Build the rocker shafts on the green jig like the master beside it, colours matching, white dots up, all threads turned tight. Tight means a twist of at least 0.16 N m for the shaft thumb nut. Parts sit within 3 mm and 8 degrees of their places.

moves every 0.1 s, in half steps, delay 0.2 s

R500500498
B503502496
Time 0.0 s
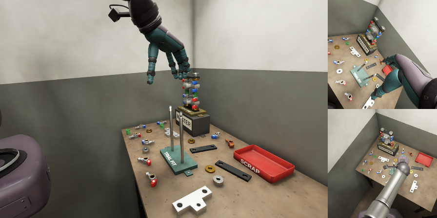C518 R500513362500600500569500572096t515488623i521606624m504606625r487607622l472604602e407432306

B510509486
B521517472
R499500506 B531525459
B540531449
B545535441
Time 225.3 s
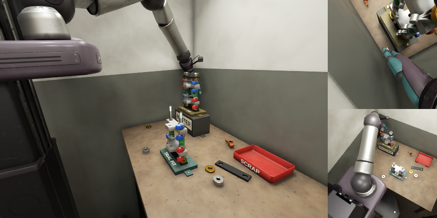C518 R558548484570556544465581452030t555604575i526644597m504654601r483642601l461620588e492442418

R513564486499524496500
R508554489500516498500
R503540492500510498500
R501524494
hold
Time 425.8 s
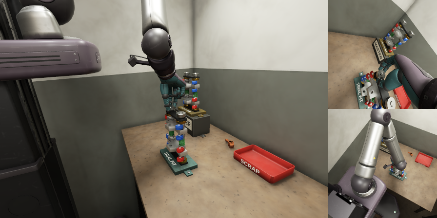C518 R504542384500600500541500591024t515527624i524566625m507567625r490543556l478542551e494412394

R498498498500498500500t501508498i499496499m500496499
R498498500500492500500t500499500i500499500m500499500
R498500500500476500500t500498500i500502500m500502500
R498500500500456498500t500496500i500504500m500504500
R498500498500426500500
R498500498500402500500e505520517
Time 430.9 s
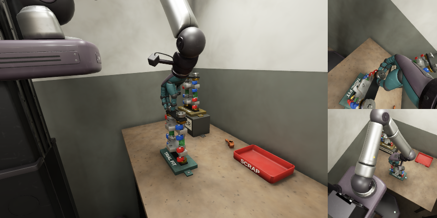C518 R504542384499600500463499593023t514528624i525565625m505566626r490543556l478542551e495416397

hold
Ri497486495
R498498498500502498500
hold
Rt503525491i498488496m501486494
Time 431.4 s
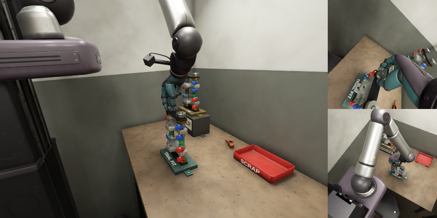C518 R504542384499600500469499595023t514528624i524565625m505566626r490543556l478542551e495416397

Rt503521493i498490496m501488495
Rt502514496i499493498m500492497
Rt500504499i499498499m499498499
Rt499499500i500501500m499501500
Rt499497500i500503500m499503500
Rt500494500i500506500m500505500r500499501l500500501
Ri499506500m500505499r500498504l501498503
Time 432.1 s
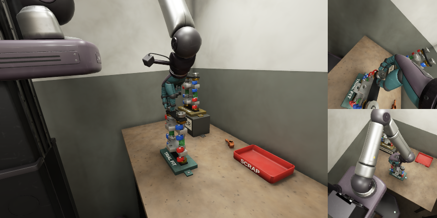C518 R504542384500600501470500595027t514526624i524567625m505568626r490543556l478542551e495415397

Rt501497500i499503500m501502499l500498503
Rr500499507l501498505
Rt501501500i500499500r500499505l500499503
Rr500499504
Rr500500502l500500502
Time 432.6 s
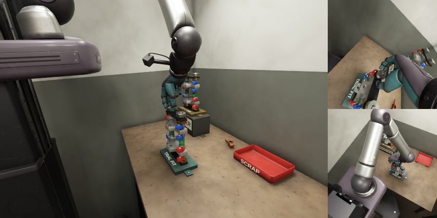C518 R504542384500600500470500595036t514521624i523572625m506573625r490541560l478540554e495415397

Rr500500502
Rr500500502
Rl501500502
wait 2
R500498498500496500500
R500498500500490500500
R500498500500472500500
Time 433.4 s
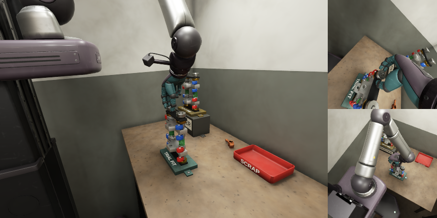C518 R504542384500600500470500595035t515522624i524572625m506572625r490540566l479539559e495415397

R498500500500450500500
R498500498500418500500
R498500498500390500500
R498500498500370500500
R498500498500362500500
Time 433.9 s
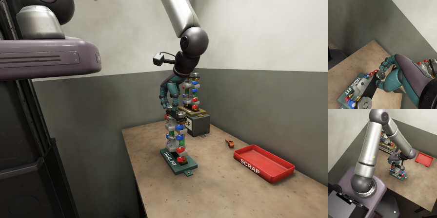C518 R504542384500600500441500581035t515522624i524572625m506572625r490540566l479539559e494417399

R498498498500360500500
R500498498498358500500
R500498498498358500500
R500498498498362500500e412520594
R500498498500380500500e405530597
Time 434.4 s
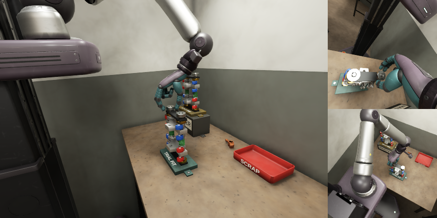C518 R503542384500600501400500499035t515522624i524572625m506572625r490540566l479539559e487420412

R500498498500404500500e406536591
R500498498500438500500
hold
hold
hold
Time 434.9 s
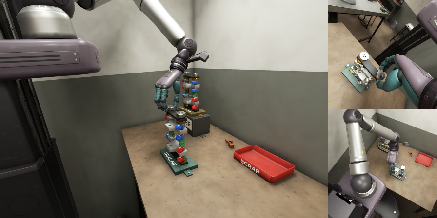C518 R504542384500600501425500434035t515522624i524572625m506572625r490540566l479539559e470425429

hold
hold
R498498498500504500500t500510500i500490500m500490500
R498498498500510500500t501507499i500497500m500497500r500500499
R500500498500524500500t501517496i499493498m500493498r500500497l500500498
R499500496500544500500t503526490i498491496m500492495
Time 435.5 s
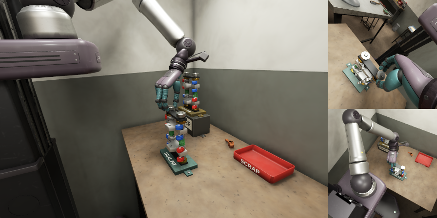C518 R504542384500600500425500434027t515525625i524567626m506567625r490540566l479539559e469425429

R499500496500570500500t503528490i498488496m500489495r500500497l501500497
R497498495500594500500t503529490i499486496m499486495r500500497
R497498495500610502500t503528490r500500497l501501498
R497498495500618502500r500500497l500500498
R496498497500620500500m500487495r500500497l500500498
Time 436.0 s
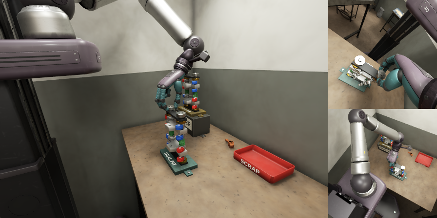C518 R504542384500600500405500468024t514528624i524566624m506567624r490540562l479539556e476426426

R496498497500618500500
R498498498502604500500t506529489r500501497l500501498
R498498498502588500500
R498498498502576500500
R498498498500570500500t507529489r499501499l500501498
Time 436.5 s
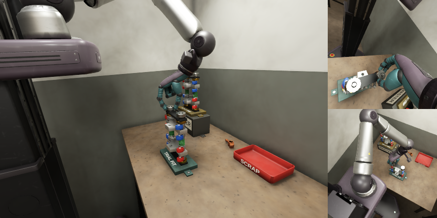C518 R504542384500600500412500548023t512528624i525565624m506567624r491540558l479540553e489425414

R498498498500566500500e515492474
R498498498500564500500
R498498498500564500500t507528489r500502499
R498498498500564500500
R498498498500564500500
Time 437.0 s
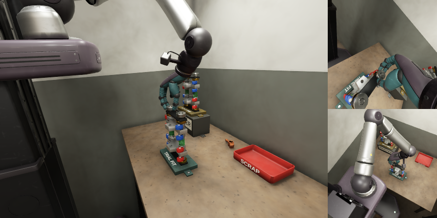C518 R504542384500600500439500580023t514528624i525565625m506567624r490541557l478541551e491423409

R498498498500562500500
R499498496500544500500
hold
R498498498500510498500
hold
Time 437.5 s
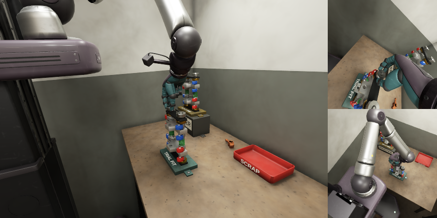C518 R504542384499600500474500597023t516528624i525566625m506567624r490543556l478541551e493421405

hold
hold
R496498497500496500500t503521493i497489497m500490496
R496498497500490500500t501507498i499496499m500496499
R496498497500476500500t500499500i500501500m500501500
R498498498500456500500t500497500i501503500m500503500e497514518
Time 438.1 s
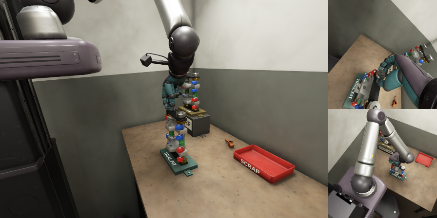C518 R504542384500600500477500597023t516528624i525566625m506567624r490543556l478541551e493420404

R498498498500430500500t500496500i501504500m500504500
R498500498500406500500
R498500498500390500500i500501500m500501500
R498500498500386500500t500498500i499501500r500498503l500500503
R500498498500398500500r500498506l500499503
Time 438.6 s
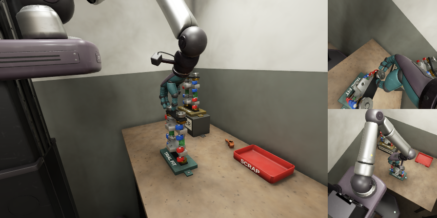C518 R504542384500600500439500579033t515523624i525571625m506572625r490543556l478541551e491423410

R500498498500418502500i499501500r500499505l501498506
R500498498500448502500r500500503l500499504
Rr500500502l500500503
Rr500500502l500500502
Rt500500501m500501501r500500502
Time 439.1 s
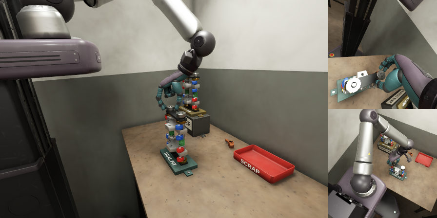C518 R504542384500600500406500534034t515522624i524571625m506571625r490541562l479540556e487425416

R498500498r500500502
Rr500500502l501500501
Rt500505500i500495500m500494500r500499502l501499501
R498500498500504500500t500506500i500490501
R498498498500510500500i500494501m500494500
R498498498500526500500t499500500i499495500m500499500
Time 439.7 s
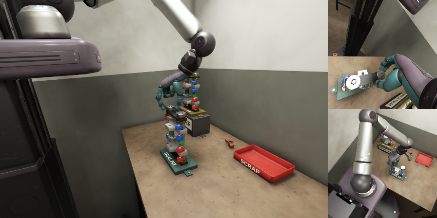C518 R504542384500600500405500530033t515523625i524571625m506571626r490541565l479539559e487426416

R499498496500544500500t501512497i499495498m500494498r500500499e513500484
R501500496500556498500t502524492i498490496m500489495r500500497l500500498
R501500496500562498500t504528490i498488495m500487494l501500497
R498498498500566500500r500500497
R498498498500566500500t505527491i498486496m499485495r500500497l501501497
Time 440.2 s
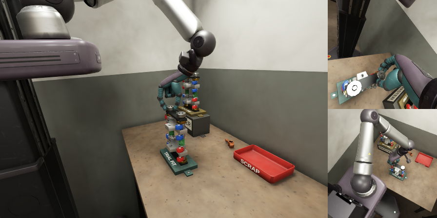C518 R504542384500600500414500552024t514527624i524565625m506567625r490540564l479539558e489425413

R498498498500566500500m499485494r500500497
R498498498500566500500t505528490r500500497l500500498
R498498498500566500500i497485495m500485494r500500497l500500498
R498498498500566498500t505530488m500484493l500500498
R498498498500566498500r500501498l500501498
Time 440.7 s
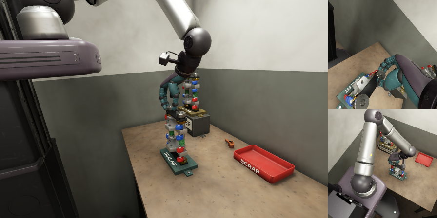C518 R504542384500600500442500581023t515528624i525564625m506567625r490540560l479539555e492423409

R499498496500566500500i497484494
R499498496500566500500
R500498498500566500500r499501499l500501499e500488488
R500498498500566498500
R500498498500564498500t509530489m498483493l500501499
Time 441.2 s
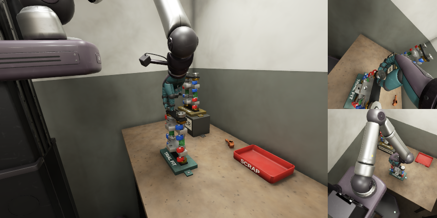C518 R504542384499600500488500599022t512528624i526564625m507567625r491541558l479540552e493419403

R498500498500490500500r500501499
Rt512530488
hold
hold
hold
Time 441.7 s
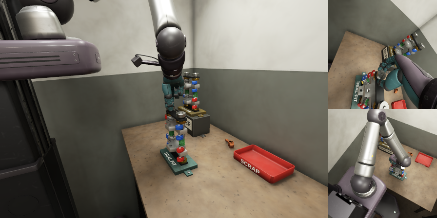C518 R504543384500600500503500600022t513528624i526563625m506567625r490542556l478541551e493418403

R498498498500502500500
R498498498500508498500
R498498498500522498500
R498498498500534500500
R500498498500544500500
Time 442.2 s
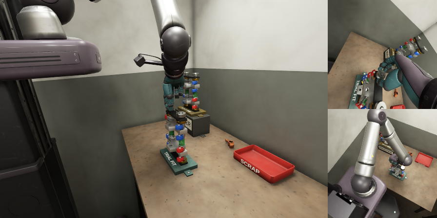C518 R504542384500600500499500600022t514528624i526564625m506566625r490542556l478541551e493419403

R500498498500550500500e494492497
R500498498500552500500t511530488i495484494r500501499
R500498498500552500500
R500498498500552500500
R501498496500550498500t514531487
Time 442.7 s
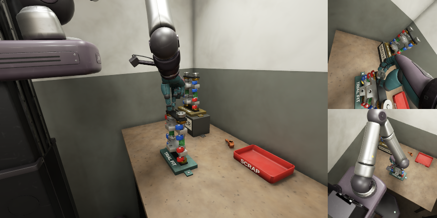C518 R504542384500600500526500597022t513528624i526564625m506567625r490542556l478541551e493417402

R501498496500542498500
R503498494500532498500t508530488i497486495
R506498491498524500500t493523491i498488496
R504496487498520500500t490509497i498489496m500485494
R503496484498520500500t490504499i498491497m500486495
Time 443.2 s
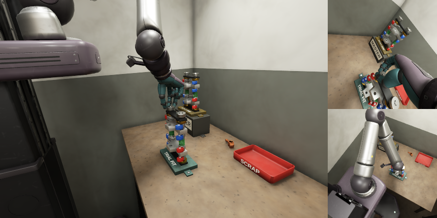C518 R503543386500600501553499585000t529548617i523558624m506564625r490543556l478541551e491415402

R505496485498518498500t490502500i499492497m500487495
R505498485498514500500t490498501i499494498m499489496
Rt489494503i499497499m499492497
Rt488490504i499499500m499494498
R503498482t488487505i500501500m500495498
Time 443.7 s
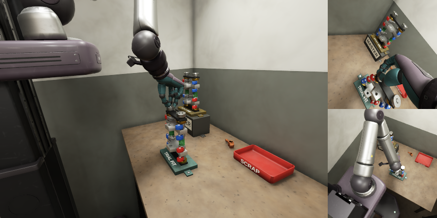C518 R503542386500600501562500578000t528550617i524558624m507564625r490543556l478541551e490414402

Rt488486505i500501500m500496498
Rm500496499r500500501l500500501
R499498496500500500500t488488505i500499500m500495498
hold
R499500496t488490505i500497500m500493498
Rr500500499l500500499
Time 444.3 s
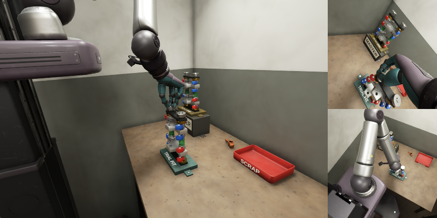C518 R503542386499600501564500577000t528548618i523560624m506565626r490543556l478541551e490414402

hold
Rt489492503i500498499m499494498
Rt490493503i500497499m499494498
R498500498500500500500
hold
R499500496
R499500494
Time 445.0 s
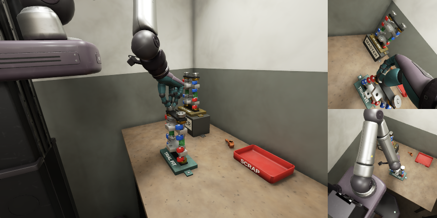C518 R503542387499600501564500577000t526547619i523557624m506563625r490543556l478541551e489413403

hold
R498500498500500500500m500495498
hold
hold
hold
R499500494t493496502
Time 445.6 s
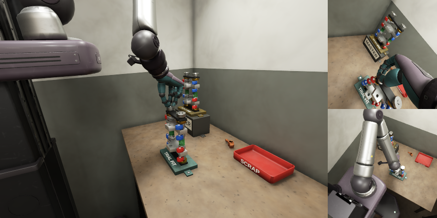C518 R503542388499600502565499576000t523544620i523557624m506560625r490543556l478541551e489413403

hold
Rt493490503i500504501m500501500r500499502l501500501
Rt492482503i501511501m500508500r500498507l501498505
Rt492478504i501514501m500511501r500498506l501498508
Rt492476504m500510501
Rt490475503i500506500r500500502
Rt489476502r500500502l500500502
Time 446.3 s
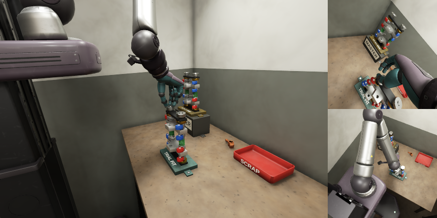C518 R503542388499600502565499576017t522537622i524568625m506569625r490541562l479539557e488413403

Rt488474502
Rt486473502r500500502
Rt486475501r500500502
Rt499500500
Rt505511501
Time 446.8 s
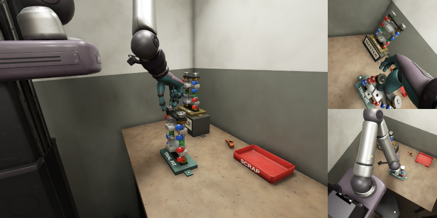C518 R503542387499600502565499576046t510511624i524572625m506572626r490540564l478539560e489413403

Rt507514500
hold
hold
R502502486496500497500i500498500m500497500
R504502478494500497500t500510500i500490500m500494499
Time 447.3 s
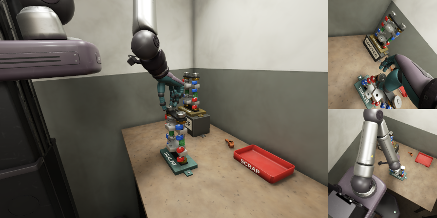C518 R503542387499600501564500576036t515520624i524572625m506572626r490540566l479539560e489413403

R504502478494502497500t500510500
R502502486496508497500t500503501i499495500m500495500
R501500492498520498500t499503499i499498499m500497499
R501500494500534498500t499515496i498493498m500492497r500500498l500500498
R499500494500544498500t501527490i498487495m500487494r500500497l501500497
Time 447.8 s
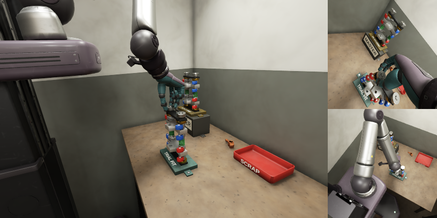C518 R503542385501600499566500575026t517525625i524565626m506567626r490540566l479539560e489414403

R499500494500548498500t502530489i498485495m499486494
R501498494500550500500t503530489i497484495m499484494r500500497l501501497e475494526
R501498494500552500500t504529489i497485495r500500497
R501498492500552500500m499483493l500500498
R502498490500552498500t507529489i497487495r500500497l500500498
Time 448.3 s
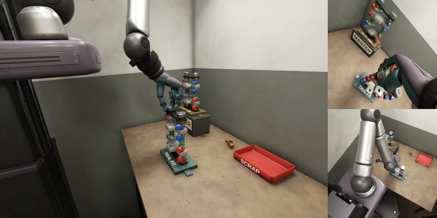C518 R503542385501600499585500553022t513528624i524562625m506567625r490540562l479540556e487413406

R502498490500554498500
R502498488498552498500t510530489i497488496r500501497l500501498
R499498492500538500500
hold
R499500494500512500500t512530488i496485494r499501499l500501498
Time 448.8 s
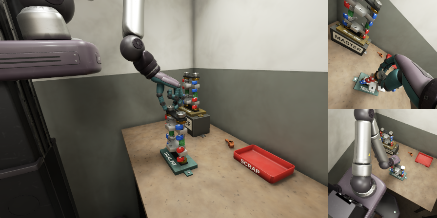C518 R504542385501600499597499523022t510528624i525563625m505566625r491541558l479541553e481412411

hold
hold
Rt514530488r500501499
R498498498500500500500
hold
Rt516530488i496485494
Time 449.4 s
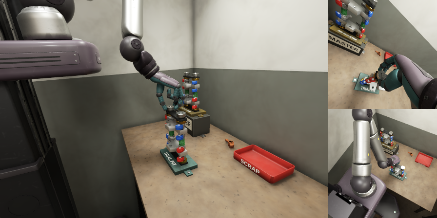C518 R504542385501600499599499517022t510528624i525563625m505567625r490542556l478542551e479411412

hold
R498500498500500500500
hold
Rt497521492i498486495m500483493
Rt490509497i499490497m501488495
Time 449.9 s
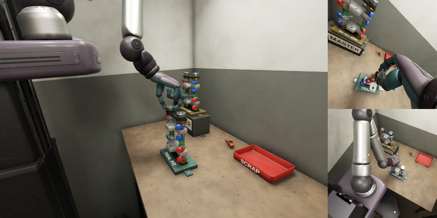C518 R504542386501600499598499518015t525533622i523561624m505566625r490543556l478542551e479411412

hold
Rt490506498i499488496m501486495
Rt493506498i499487496
R490498488500502502500t492500501i499493498m499490497r500500501l500500501
R490498486498504502500t491484506i500507500m499502499r500497503l501497503
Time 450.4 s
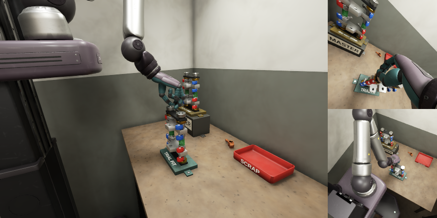C518 R505543386502600500598498518000t529550617i523556624m507562625r490543556l478542551e479411412

R489498484t490469507i501517501m500513500r500498506l501498505
R491498484498504502500t489465507i501519501m501515500r500499508l501498507
Rt487460507i500515501r500500507
Rt484459505i500506500
Rt488483500m500501500l500500502
Rt496502500l500500501
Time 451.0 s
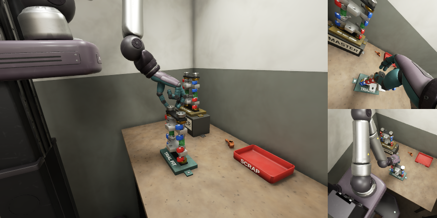C518 R504542385501600498599499516036t523524623i524575625m506576625r490540564l479539558e478411412

Rt500510500
R498496500m500499500
R498486500t502505500
R498470498500498500500
R512446490498494500500
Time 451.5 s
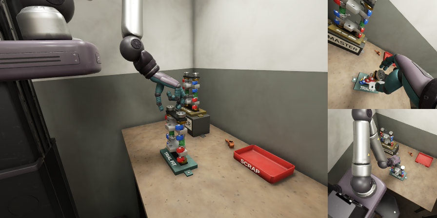C518 R504542384501600498599499516047t514515624i524576625m507577625r490540566l479539560e479411412

R527424476498490500500
R540412460498486500500
R542412449500480500500
R533426439500474500500
R518444436500466500500
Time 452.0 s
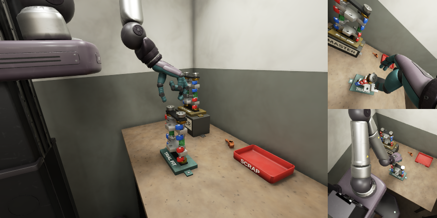C518 R507532382501600498598499520044t515517624i524576625m507576625r490540566l479539560e473398402

R494466430498460500500
R471484422498458500500
R453502420500460502500
R444514425502464502500e555522445
R448518440502472502500
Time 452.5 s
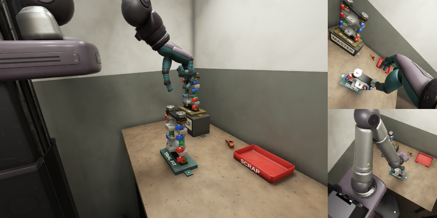C518 R510521369502600497591499542044t515517624i524576625m507576625r490540566l479539560e472387380

R457518456500480502500
R472512473
R484506485500494500500
hold
hold
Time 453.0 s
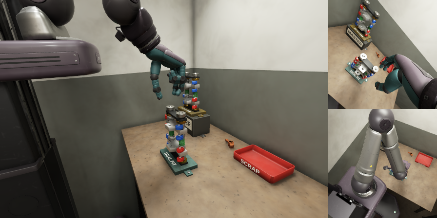C518 R502524358502600497582500558044t515517624i524576625m507576625r490540566l479539560e481391372

hold
hold
hold
hold
hold
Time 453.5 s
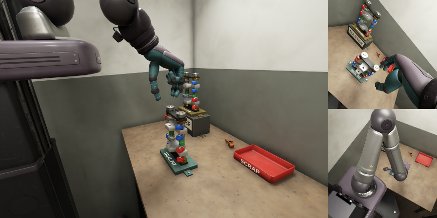C518 R501524357502600498581500559044t515517624i524576625m507576625r490540566l479539560e482391371

hold
R498500500
hold
hold
hold
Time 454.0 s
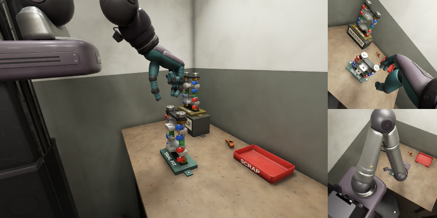C518 R501524357502600497581500559044t515517624i524576625m507576625r490540566l479539560e482391371

done
